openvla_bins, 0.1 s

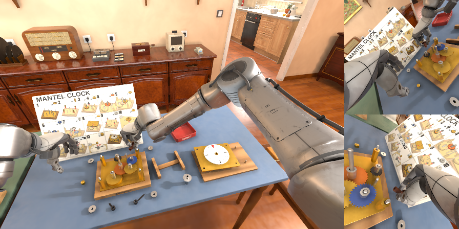R -187 147 787, 1 80 60, -90 -25 35, 2, tips 16 36 134, 18 62 134, 7 47 77, -11 44 68. L -361 157 581, -1 79 61, -6 61 -79, 60, tips 12 -12 134, 25 -89 136, 6 -89 136, -11 -89 131. Base. Camera 638, 0 -79 -61

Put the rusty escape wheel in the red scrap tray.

128 119 122 128 128 128 0 128 128 128 128 128 128 128 128 128 128 128 127 128 128 128 128 128 128 150 128 128 128 128 128 128 128 128 128 128 128 128 128 128 128
